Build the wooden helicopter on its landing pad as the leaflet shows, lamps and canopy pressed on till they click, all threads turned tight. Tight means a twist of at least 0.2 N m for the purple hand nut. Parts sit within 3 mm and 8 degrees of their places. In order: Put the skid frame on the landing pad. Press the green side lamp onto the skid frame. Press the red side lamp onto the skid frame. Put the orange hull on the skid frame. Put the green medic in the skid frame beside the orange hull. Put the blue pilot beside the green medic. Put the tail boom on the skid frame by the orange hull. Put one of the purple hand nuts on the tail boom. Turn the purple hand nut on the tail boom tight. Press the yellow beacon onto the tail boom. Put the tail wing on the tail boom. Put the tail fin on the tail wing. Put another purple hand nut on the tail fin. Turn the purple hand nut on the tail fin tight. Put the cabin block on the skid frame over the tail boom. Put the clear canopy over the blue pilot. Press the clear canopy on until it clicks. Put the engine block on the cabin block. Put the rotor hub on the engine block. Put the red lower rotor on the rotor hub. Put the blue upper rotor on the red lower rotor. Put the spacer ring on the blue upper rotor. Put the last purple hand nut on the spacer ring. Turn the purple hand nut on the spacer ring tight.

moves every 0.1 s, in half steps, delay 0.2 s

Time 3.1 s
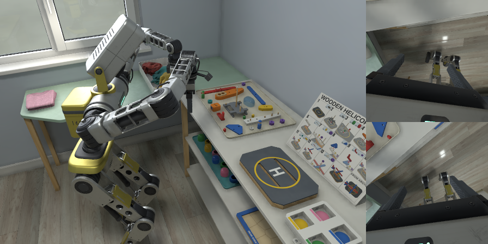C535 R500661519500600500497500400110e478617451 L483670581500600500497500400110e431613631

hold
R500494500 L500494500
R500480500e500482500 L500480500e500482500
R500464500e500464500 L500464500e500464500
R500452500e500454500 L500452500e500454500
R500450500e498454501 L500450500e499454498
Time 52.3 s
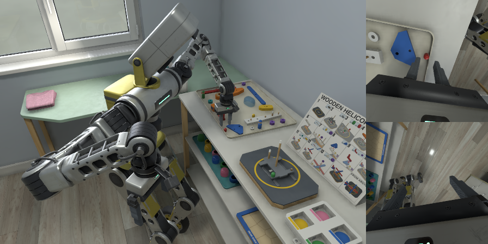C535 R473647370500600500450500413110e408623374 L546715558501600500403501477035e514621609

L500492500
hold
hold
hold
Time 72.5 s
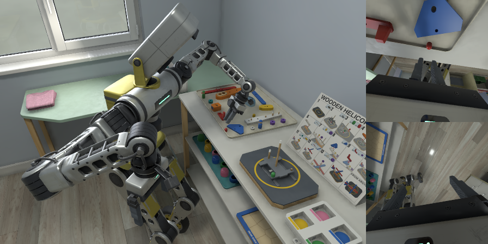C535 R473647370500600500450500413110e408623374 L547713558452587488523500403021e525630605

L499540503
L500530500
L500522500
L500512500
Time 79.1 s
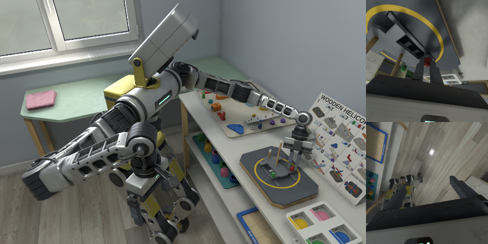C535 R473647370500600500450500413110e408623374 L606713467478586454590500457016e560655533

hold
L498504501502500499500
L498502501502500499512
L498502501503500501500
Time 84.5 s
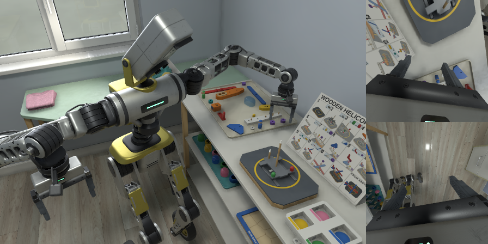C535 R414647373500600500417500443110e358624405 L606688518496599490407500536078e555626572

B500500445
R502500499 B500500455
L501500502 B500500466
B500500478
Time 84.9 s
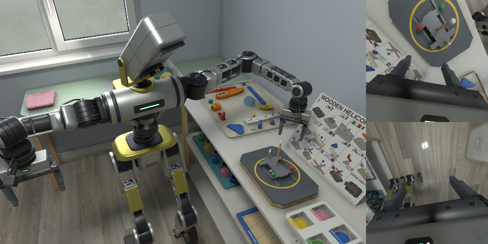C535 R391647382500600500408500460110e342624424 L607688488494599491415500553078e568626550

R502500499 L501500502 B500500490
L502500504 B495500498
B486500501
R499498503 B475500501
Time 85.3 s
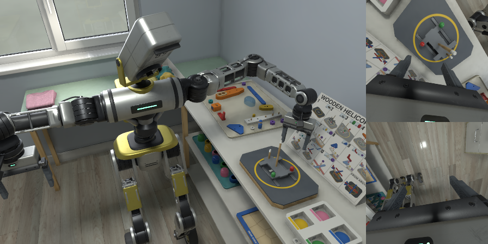C535 R383647387500600500406500467110e337623432 L606688477494599492420500559078e571626542

B465500500
B455500500
L498500501 B447500500
B441500500
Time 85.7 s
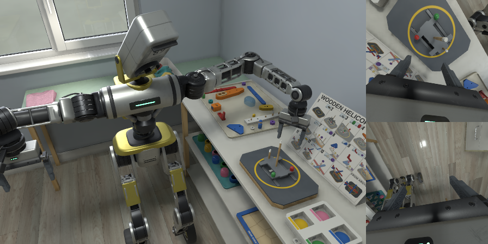C535 R381647395500600500406500467110e334623441 L603688486494599492419500559078e568626551

B436500500
B433500500
B432500500
B432500500
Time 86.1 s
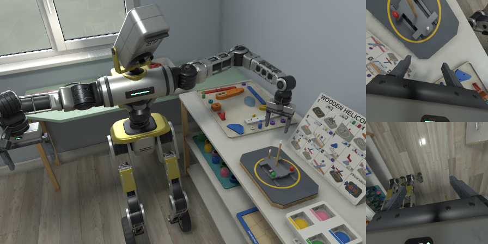C535 R372647418500600500406500467110e326623464 L595688509494599492419500559078e560626574

B434500500
B437500500
B443500500
B450500500
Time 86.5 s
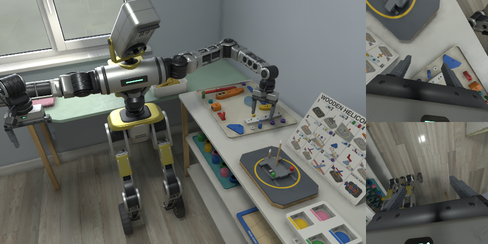C535 R363647446500600500406500467110e316623491 L585688537494599492419500559078e550626602

B459500500
B468500500
B478500500
B489500500
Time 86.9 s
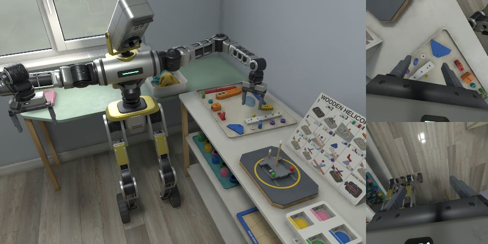C535 R355647467500600500406500467110e309623512 L577688558494599491419500559078e543626622

B497500505
B501500517
B501500533
R502500499 L502500504 B500500549
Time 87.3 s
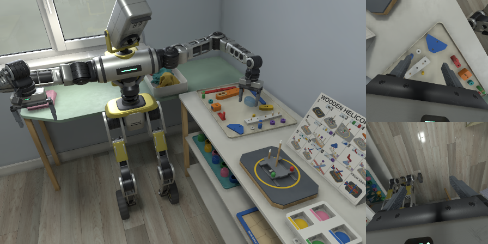C535 R354647472500600500406500466110e307623517 L576688564494599491419500559078e540626629

B499500561
R502500499 L500500504 B499500568
B499500569
B500500567
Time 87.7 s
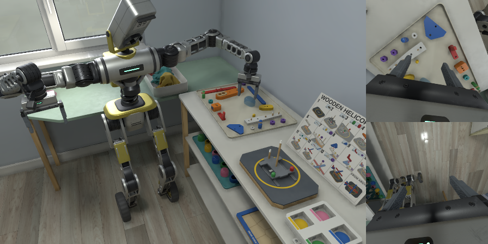C535 R369647464500600500411500454110e317623502 L577688584495599491412500548078e533626644

B500500560
R500500500 B500500548
L501500497 B500500533
R498500501 B500500517
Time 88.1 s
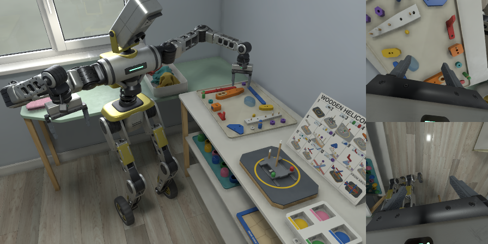C535 R394647456500600500422500438110e335623484 L574688616497599490404500529078e519626665

L501500497
R497500499 L501500497
hold
hold
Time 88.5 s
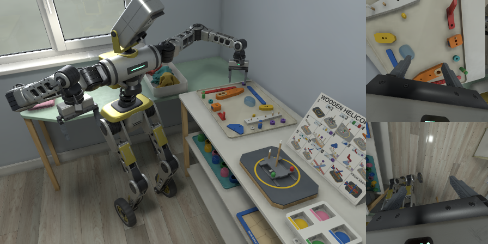C535 R402647455500600500426500433110e342623479 L571688625497599490403500523078e514626671

hold
L500508513498510501500
L502518530496520502500
L503530552492534502500
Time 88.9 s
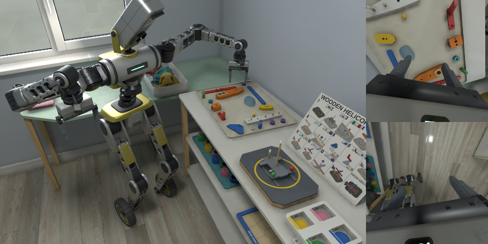C535 R402647455500600500426500433110e341623479 L571688625497599490403500524078e514626671

L504538567488544504500
L506544580487552506500
L507548586488558508500
L504550585491558509500
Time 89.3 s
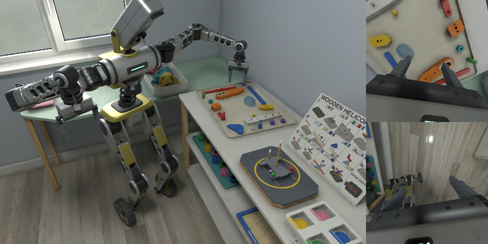C535 R402647455500600500426500433110e341623479 L572694634493599486411500545078e512626672

L503546583491556509500
L504538572493548508500
L504532558495540507500
L503524541497528504500
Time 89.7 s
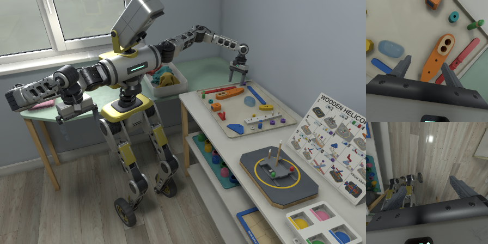C535 R402647455500600500426500433110e341623479 L573704652480597483436500577078e517628669

L500516527499518503500
L500506513
L500502504500504500500
hold
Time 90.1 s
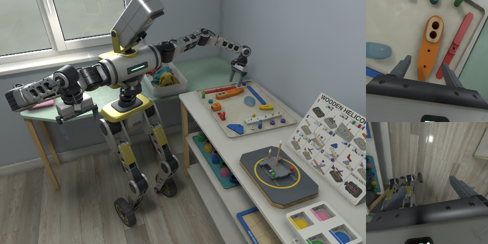C535 R402647455500600500426500433110e341623479 L574710662473595486454500589078e522631665

hold
hold
L502514499
L504528498
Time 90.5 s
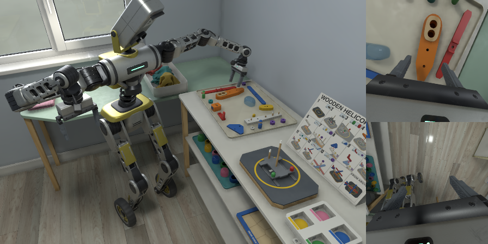C535 R402647455500600500426500433110e341623479 L573710663472595486456500590078e522631664

L504544498500502500500
L503552501
L500550500
L500540500502500499500
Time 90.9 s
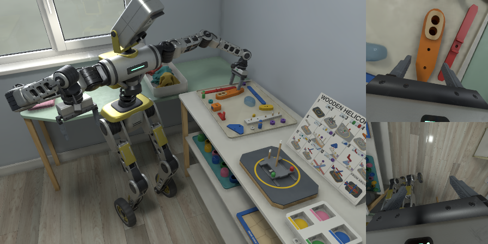C535 R402647455500600500426500433110e341623479 L574717662472595486456500590078e524633662

L500528500
L500520500
L501512502
hold
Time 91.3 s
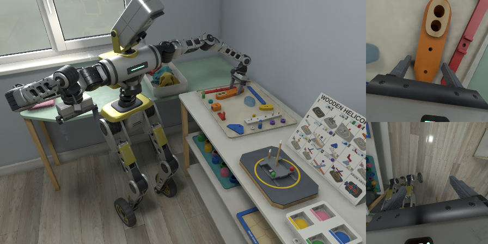C535 R402647455500600500426500433110e341623479 L574725662472595487457500590078e528636658

L500500500
hold
L500500500500500500460
L500500500500500500460
L500500500500500500460
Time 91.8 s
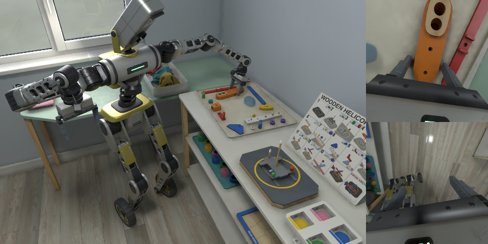C535 R402647455500600500426500433110e341623479 L574726662472595487457500590078e528637657

L500500500500500500490
L500500500500500500490
L500500500500500500490
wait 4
L495490485500498500500
L488478466500494500500
L481462443500490500500
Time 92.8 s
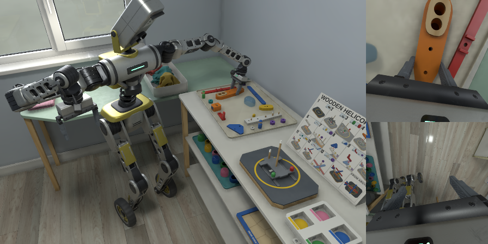C535 R402647455500600500426500433110e341623479 L574726662472595487456500590058e528637657

L475448427498486501500
L472440416498486501500
L469438410498484501500e467486532
L468440409498484501500
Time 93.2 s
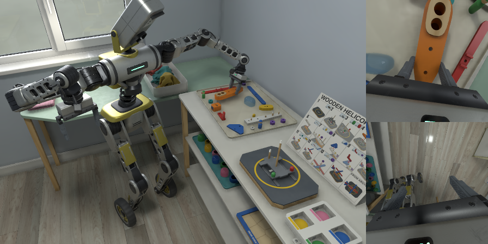C535 R402647455500600500426500433110e341623479 L570717649474595485449500586058e522631664

L468440409499484503500
L466440410499484503500
L468440409498484501500
L469440410498484501500
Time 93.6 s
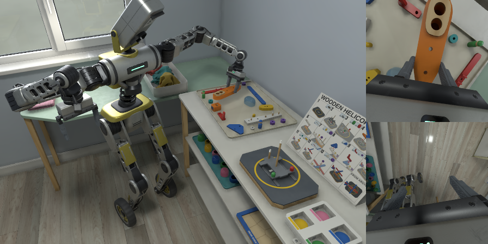C535 R402647455500600500426500433110e341623479 L563704630476595482440500580058e516629670

L469440410499484503500
L468440409499484503500
L468440409500484500500
L469440410500484500500
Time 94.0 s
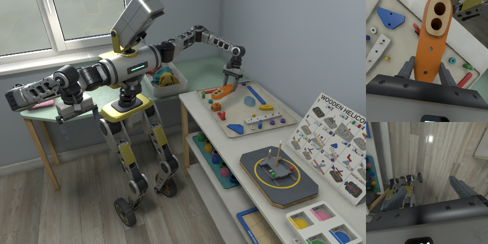C535 R402647455500600500426500433110e341623479 L556692611478595479431500572058e515628670

L471444414498484501500
L474450426498486501500
L479458439498488501500
L485470456498492501500
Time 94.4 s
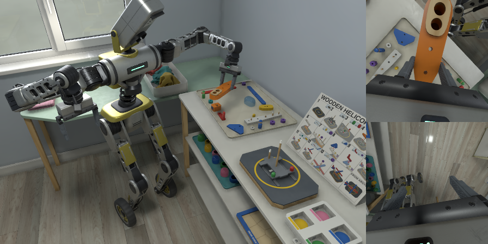C535 R402647455500600500426500433110e341623479 L550679592481595477423500564058e520629666

L490480471498496501500
L496490487
hold
hold
